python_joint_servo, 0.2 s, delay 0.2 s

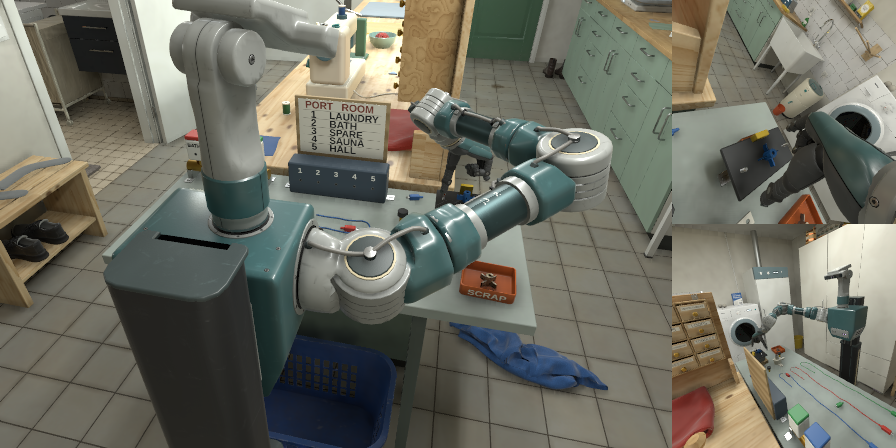R joints 112 52 -111 99 62 -94 98, 587 -312 1021, -1 -9 -100, 57 -82 7, 71, tips 15 -12 123, 15 104 124, 6 44 74, -10 41 66, -21 39 60. Torso joints 661. Base. Camera -380 -223 1558, 80 18 -58, 22 -97 0
arm.servo_j([1.948, 0.910, -1.933, 1.731, 1.087, -1.648, 1.714])
arm.gripper.move(0.071)
arm.move_thumb(0.015, -0.012, 0.123)
arm.move_index(0.015, 0.104, 0.124)
arm.move_middle(0.006, 0.044, 0.074)
arm.move_ring(-0.010, 0.041, 0.066)
arm.move_little(-0.021, 0.039, 0.060)
torso.move(0.661)
base.move(0.000, 0.000, 0.000)

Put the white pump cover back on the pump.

arm.servo_j([1.961, 0.971, -1.915, 1.855, 1.076, -1.595, 1.630])
arm.gripper.move(0.048)
arm.move_thumb(0.015, 0.006, 0.124)
arm.move_index(0.015, 0.090, 0.126)
arm.move_middle(0.007, 0.044, 0.074)
arm.move_ring(-0.010, 0.041, 0.065)
